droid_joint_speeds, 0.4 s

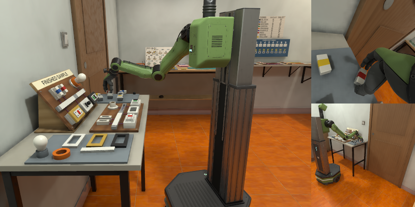R joints 27 33 80 -87 55, 559 -483 839, 0 1 -100, 42 -91 -1, 56, tips 14 11 124, 24 82 125, 6 82 125, -10 40 66. Torso joints 669. Base. Camera 573 1106 1200, -21 -94 -28, -98 22 -1

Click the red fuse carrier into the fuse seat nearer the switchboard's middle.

[-0.01, 0.00, 0.01, 0.00, 0.00, 0.52, 0.002, 0.012, 0.000, 0.000, -0.013, 0.000, 0.000, -0.013, 0.000, 0.000, 0.000, 0.000, 0.000, 0.000, 0.000, 0.000]
